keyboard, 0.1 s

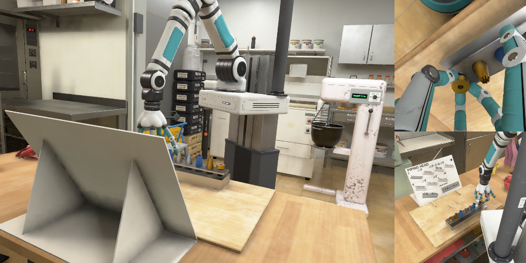R -155 272 990, 0 100 0, -41 0 -91, 22, tips 0 -19 146, 89 -29 145, 12 16 147, -11 15 146, -100 -32 140. Base. Camera 361, 1 19 98, 100 -6 0

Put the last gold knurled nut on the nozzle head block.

> w1 e2 x15 thumb 0 -4 2 middle 2 3 2 ring -2 3 2
